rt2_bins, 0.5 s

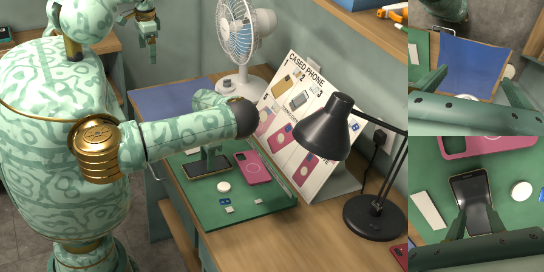R 403 22 43, -1 0 -100, 1 -100 0, 40. L 340 401 238, 0 0 -100, 0 100 0, 110. Base. Camera -46 -1093 1045, 29 74 -60, 93 -36 0

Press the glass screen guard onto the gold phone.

0 128 128 118 128 128 128 161 128 128 128 128 128 128 0 128 128 128
